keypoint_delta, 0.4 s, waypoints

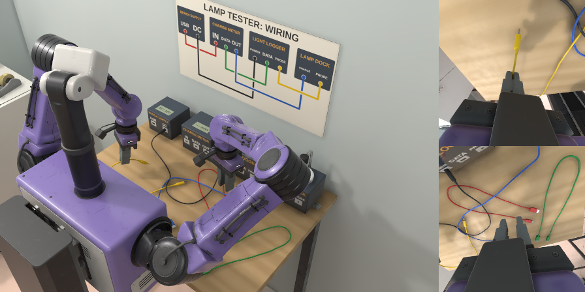R 19 972 962, 0 100 0, 63 0 -77, 21. L -319 1029 1133, -15 99 -8, 44 0 -90, 3. Base. Camera 1104, 0 65 76, 100 0 0

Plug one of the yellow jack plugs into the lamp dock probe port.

R500500500 L461545509537504524533504511 B500500500
